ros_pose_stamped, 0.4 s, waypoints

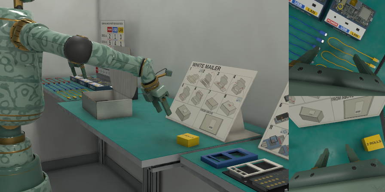R 539 -445 100, 49 8 -87, 14 -99 -1, 52. L 524 635 106, 29 11 -95, 28 -96 -2, 110. Base. Camera -182 -1698 450, 44 88 -20, 89 -45 0
right_pose: {position: {x: 0.5385, y: -0.4452, z: 0.1003}, orientation: {x: -0.965, y: -0.069, z: -0.253, w: 0.023}}
right_gripper: {position: 0.0522}
left_pose: {position: {x: 0.5241, y: 0.6350, z: 0.1059}, orientation: {x: -0.978, y: -0.136, z: -0.152, w: 0.033}}
left_gripper: {position: 0.1100}
base: {forward: 0.0000, left: 0.0000, turn_left: 0.000}

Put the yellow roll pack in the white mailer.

right_pose: {position: {x: 0.5665, y: -0.5861, z: 0.0830}, orientation: {x: -0.962, y: -0.101, z: -0.251, w: 0.028}}
left_pose: {position: {x: 0.5242, y: 0.6350, z: 0.1058}, orientation: {x: -0.978, y: -0.136, z: -0.151, w: 0.033}}
